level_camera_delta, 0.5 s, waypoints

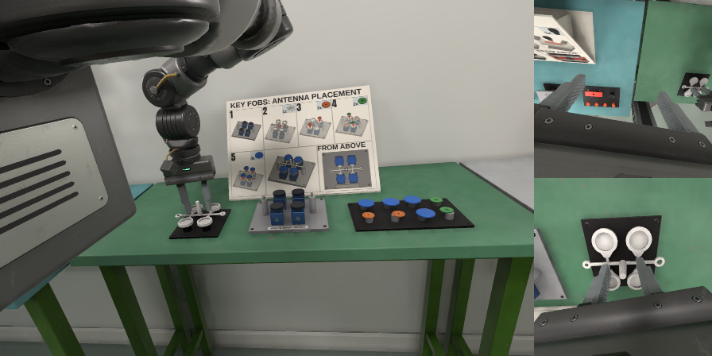R -207 298 628, 0 100 0, -100 0 -6, 40. L -555 3 813, 0 100 0, 96 0 -28, 110. Base. Camera 348, -4 36 93, 99 12 0

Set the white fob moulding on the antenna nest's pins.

R500500500500500500460 L500500500500500500500 B500500500
